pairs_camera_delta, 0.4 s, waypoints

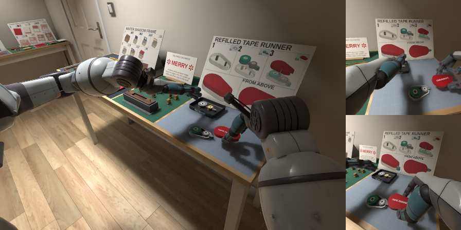R 191 61 611, -33 57 75, 61 -49 63, 23, tips 22 28 153, 22 87 154, 9 55 79. L 42 -7 698, 47 86 20, -60 48 -64, 30, tips 76 -126 91, 36 -173 125, 6 -181 134. Camera 466, -7 -82 -57

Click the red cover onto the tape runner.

R: position x=+0 y=+1 z=+0 rotation rx=+0.0 ry=+0.1 rz=+0.1 grip=-15 thumb thumb_x=+4 thumb_y=+29 thumb_z=-8 index index_x=+5 index_y=-28 index_z=-8 middle middle_x=+0 middle_y=+0 middle_z=+0 | L: position x=+1 y=+1 z=+0 rotation rx=+0.3 ry=-0.1 rz=+0.3 grip=-30 thumb thumb_x=-41 thumb_y=+66 thumb_z=+13 index index_x=-10 index_y=+112 index_z=+29 middle middle_x=+2 middle_y=+127 middle_z=-35
